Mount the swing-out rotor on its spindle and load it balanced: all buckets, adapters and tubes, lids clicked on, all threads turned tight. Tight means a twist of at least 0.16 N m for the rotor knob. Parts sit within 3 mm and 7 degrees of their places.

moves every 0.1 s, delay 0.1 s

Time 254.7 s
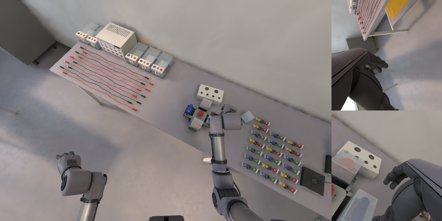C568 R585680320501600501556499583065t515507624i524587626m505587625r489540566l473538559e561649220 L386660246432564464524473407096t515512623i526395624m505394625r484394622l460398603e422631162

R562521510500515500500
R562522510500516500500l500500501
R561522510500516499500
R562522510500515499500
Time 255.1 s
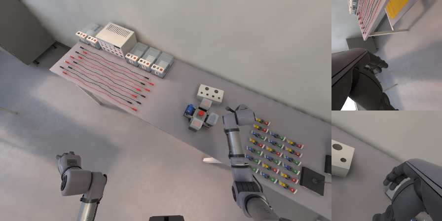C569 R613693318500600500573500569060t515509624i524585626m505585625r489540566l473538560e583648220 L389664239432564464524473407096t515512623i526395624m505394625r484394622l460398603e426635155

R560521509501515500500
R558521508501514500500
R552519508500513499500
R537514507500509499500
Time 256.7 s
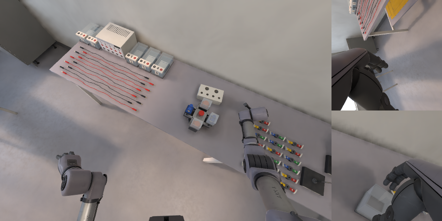C568 R646711329500600499588500547061t515508624i524585626m505585625r489540566l473538560e588634249 L386660246432564464524473407096t515512623i526395624m505394625r484394622l460398603e422631162

R500508500t500506500i500496500m500495500
Rm500495500
Rt500505500i500496500m500495500
Rt500504500i500495500m500495500
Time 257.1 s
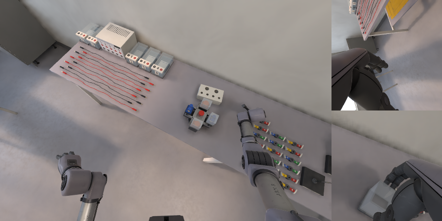C568 R646713329500600500588500548052t515514624i524582626m505580626r489540566l473538560e587633252 L386660246432564464524473407096t515512623i526395624m505394625r484394622l460398603e422631162

Rt500504500i500495500m500495500
Rt500504500i500495500m500495500
Rt500499500i499495500m500500499
Rt500500499i500499500m500499500
Rt501515498i500493499m500492498r500500498l500500498
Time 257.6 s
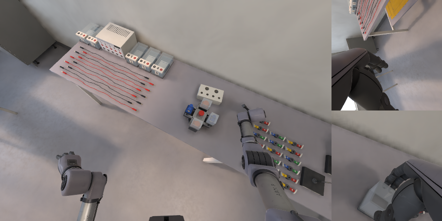C568 R646713329500600500588500547045t515515625i523576626m505576626r489540566l473538560e587633252 L386660246432564464524473407096t515512623i526395624m505394625r484394622l460398603e422631162

Rt503532493i499487497m500485496r500500497
Rt504541487i498481495m500481493r500500497l500500497
R500499500t503539487m500480493r500500497
R499492500t504540486i498479494m500479492r500500497l500500498
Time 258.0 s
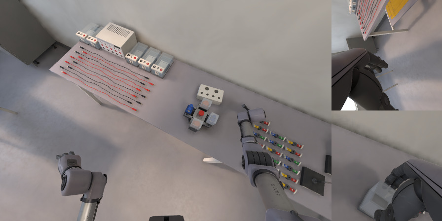C568 R646713329500600500588500547042t515518624i523575625m505575625r489540564l473538558e587633252 L386660246432564464524473407096t515512623i526395624m505394625r484394622l460398603e422631162

R497483501500498501500i498479495r500500497l500500498
R487471503499493502500r500500497l500500498
R473462505498488503500
R458459507497482504500m500479493r500501497l500501498
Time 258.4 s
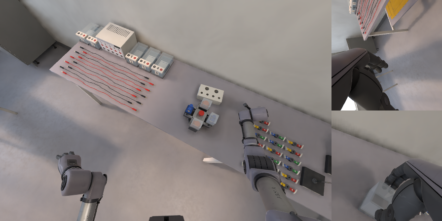C568 R644707330499600499586501551041t514518624i523575625m505575625r489540560l473538555e589635247 L386660246432564464524473407096t515512623i526395624m505394625r484394622l460398603e422631162

R450462509496477505500
R446463509495474505500
R444463508495472505500r500501499l500501498
R443465506495470504500
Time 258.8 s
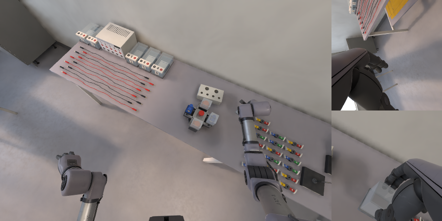C568 R624691333495600493567508574041t514518624i523575625m505575625r488541557l473539553e589638238 L386660246432564464524473407096t515512623i526395624m505394625r484394622l460398603e422631162

R441465505495467504500
R441467505495466503500
R439467504496464502500
R438470503497463502500
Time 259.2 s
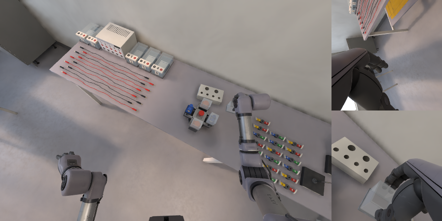C568 R601676334496599484528516595041t514518624i523575625m505575625r488542556l472540551e584640240 L386660246432564464524473407096t515512623i526395624m505394625r484394622l460398603e423631162

R438473503498463503500
R437476503500462504500
R436477503502461504500
R437479501504461504500
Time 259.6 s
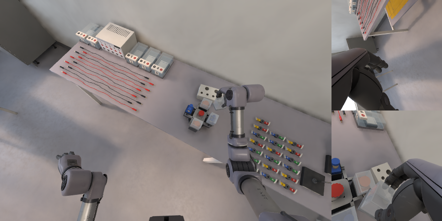C568 R575665335503598482476518595041t514518624i523575625m505575625r488542556l472540551e572641246 L386660246432564464524473407096t515512623i526395624m505394625r484394622l460398603e423631162

R438483501506461505500
R440491500508462506500
R445502500508464506500
R459524500506473505500
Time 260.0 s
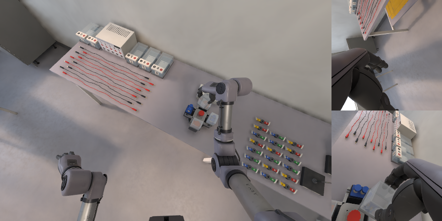C568 R550658336505600493428508569041t514518624i523575625m505575625r488542556l472540551e557640252 L386660246432564464524473407096t515512623i526395624m505394625r484394622l460398603e423631162

R476541501504484503500
R491540500
R497527500
R500513500
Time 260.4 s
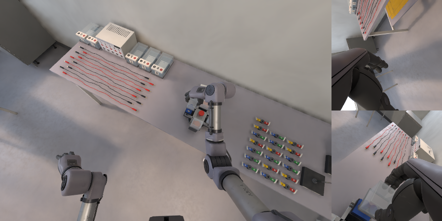C568 R538671336502600500412501548041t514518624i523575625m505575625r488542556l472540551e551641250 L386660246432564464524473407096t515512623i526395624m505394625r484394622l460398603e422631162

R500504500
hold
hold
R500504499500500501500t506539486r500501499l500501499
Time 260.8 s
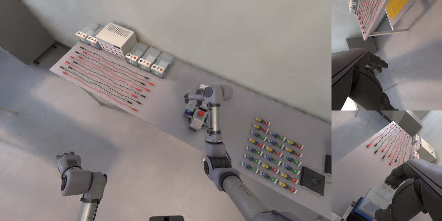C568 R538674336501600500412501548041t514518624i523575625m505575625r488542556l472540551e551641249 L386660246432564464524473407096t515512623i526395624m505394625r484394622l460398603e422631162

R500510497
R500518497
R500524499501500500500
R500524500
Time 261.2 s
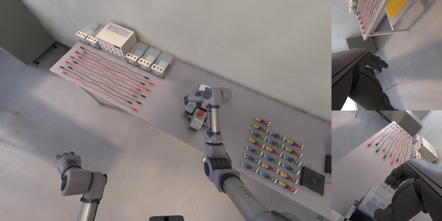C568 R538679335500600500412500548041t516518624i523575625m505575625r488543556l472540551e552642248 L386660246432564464524473407096t515512623i526395624m505394625r484394622l460398603e422631162

R501522500
R500516500
R500513500
R500510499
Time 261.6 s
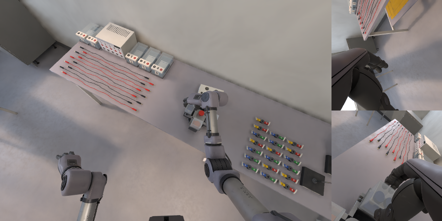C568 R538688335500600501412500548041t516518624i523575625m505575625r488543556l472540551e552642247 L386660246432564464524473407096t515512623i526395624m505394625r484394622l460398603e422631162

R500510498
R500510498500501500500
R500512497
R500511496t503540486
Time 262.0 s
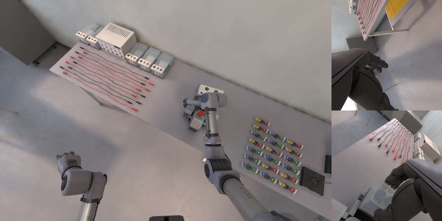C569 R541694330500600502412500548041t516518624i523575625m505574625r488543556l472540551e555646240 L389664239432564464524473407096t515512623i526395624m505394625r484394622l460398603e426635155

R500509496
R500504497
R500497499
R500494499
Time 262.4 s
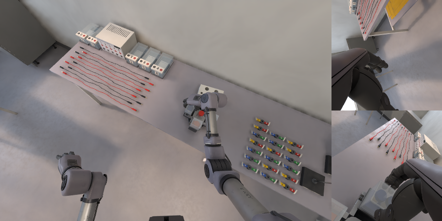C569 R541693330501600501412500548041t515518624i523575625m505574625r488543556l472540551e555647240 L389664239432564464524473407096t515512623i526395624m505394625r484394622l460398603e426635155

R500492500
hold
R500495501
hold
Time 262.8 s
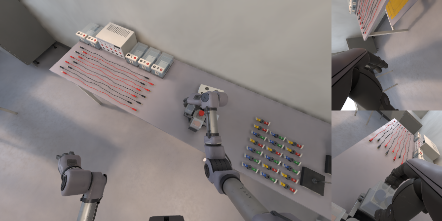C568 R538687335500600501413500548041t515518624i523575625m505575625r488543556l472540551e552642246 L386660246432564464524473407096t515512623i526395624m505394625r484394622l460398603e422631162

hold
hold
R500500501
R500503501
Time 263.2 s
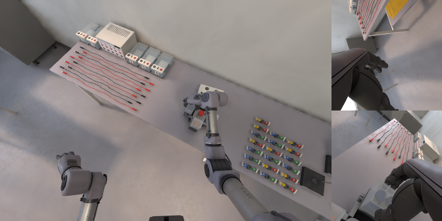C568 R538687335500600501413500548041t515518624i523575625m505575625r488543556l472540551e552642246 L386660246432564464524473407096t515512623i526395624m505394625r484394622l460398603e422631162

R501506501t503531492i499484497m500484495
R501505501t501511498i500495499m500494498
Rt500499500i500501500m500501500
hold
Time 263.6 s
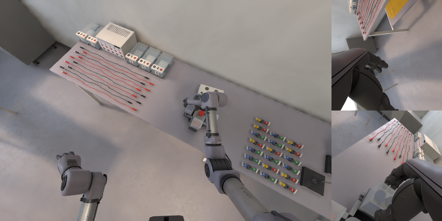C568 R538689336500600501412500548043t515517624i523575626m505575625r488543556l472540551e552642247 L386660246432564464524473407096t515512623i526395624m505394625r484394622l460398603e422631162

Ri500501500
Rt500500499i500501500m500501500
Rt500498500i500503500m500503500
Rt500494500i501506500m500507500r500499503l500499502
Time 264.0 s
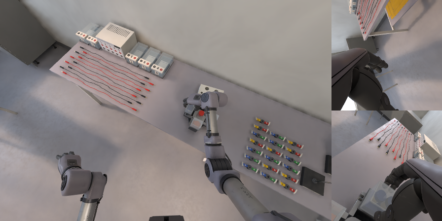C568 R538689336500600501413500548047t515515624i523577626m505577626r488543556l472540551e552642247 L386660246432564464524473407096t515512623i526395624m505394625r484394622l460398603e422631162

Rr500497506l501498505
Rt500498500i500503500m500503500r500497507l501498506
R500499500i500500499m500499500r500499506l500498505
R500493499i500499500r500500504l500499504
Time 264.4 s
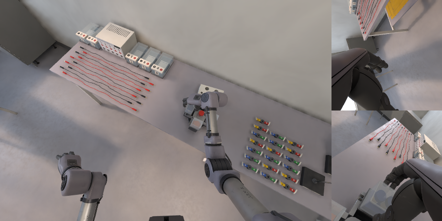C568 R538689336500600501413500548057t515510624i524583626m505583626r489540562l473538556e552642247 L386660246432564464524473407096t515512623i526395624m505394625r484394622l460398603e422631162

R500486497t500499500i500502500m500501500r500500503
R502476488t500495500i501506500m500506499
R505469476t500492500i501508500m500509500
R508468461t500490500i501510500m500510500
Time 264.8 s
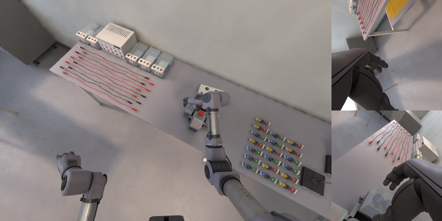C569 R542685327500600501412500548063t515508624i524586625m505586625r489540566l473537559e555647239 L389664239432564464524473407096t515512623i526395624m505394625r484394622l460398603e426635155

R509472452
R509476451
R508479455
R506485467
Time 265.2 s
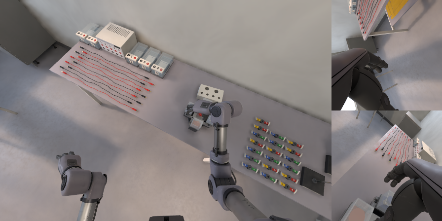C568 R542670314501600502413500549079t515500624i525594625m505594625r489540566l473537559e555647231 L386660246432564464524473407096t515512623i526395624m505394625r484394622l460398603e422631162

R503490479
R501495491
R501499497
hold
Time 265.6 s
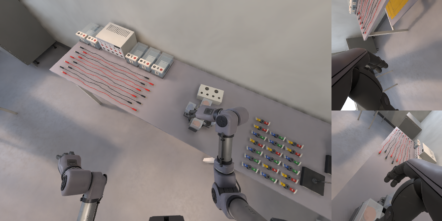C568 R544666306501600501413500549079t515499624i525594625m505594625r489540566l473537559e558648223 L386660246432564464524473407096t515512623i526395624m505394625r484394622l460398603e422631162

hold
hold
hold
hold
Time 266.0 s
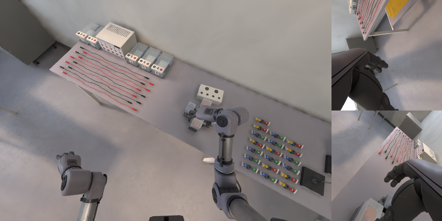C568 R544666306500600501413500548079t515499624i525594625m505594625r489540566l473537559e559648223 L386660246432564464524473407096t515512623i526395624m505394625r484394622l460398603e422631162

hold
hold
hold
hold
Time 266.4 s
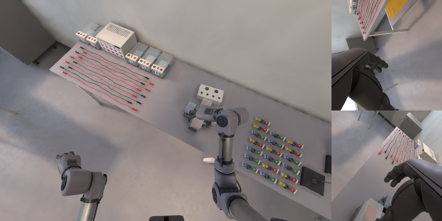C568 R544666306500600501413500548079t515499624i525594625m505594625r489540566l473537559e559648223 L386660246432564464524473407096t515512623i526395624m505394625r484394622l460398603e422631162

done
